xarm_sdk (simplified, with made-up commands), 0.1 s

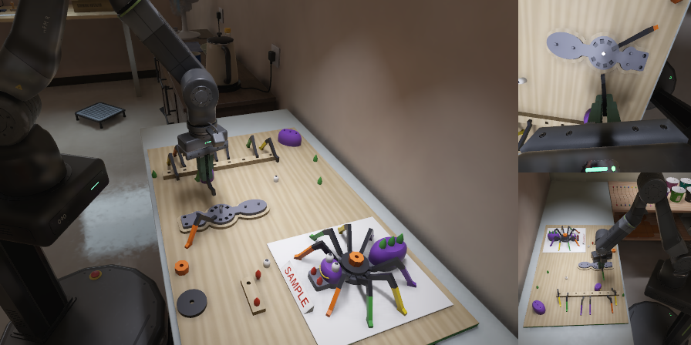R 455 118 897, 0 0 -100, -69 -73 0, 7. Base. Camera 708 -548 1399, -14 81 -57, 98 19 2
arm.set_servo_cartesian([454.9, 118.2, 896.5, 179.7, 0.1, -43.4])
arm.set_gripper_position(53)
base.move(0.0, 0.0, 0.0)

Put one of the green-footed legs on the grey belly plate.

arm.set_servo_cartesian([464.5, 99.4, 883.8, 180.1, -0.2, -41.4])
arm.set_gripper_position(2)
base.move(-0.2, 0.1, 0.0)
